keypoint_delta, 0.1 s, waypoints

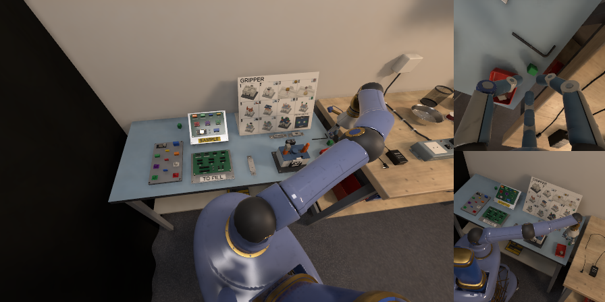R 549 617 538, 6 100 3, 98 -6 18, 27, tips 0 -21 146, 19 11 146, -19 11 147. Base. Camera 699, 0 81 58, 100 0 0

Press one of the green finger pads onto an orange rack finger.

R501509503498501506507499504t500500500i499500500m500500500 B500500500
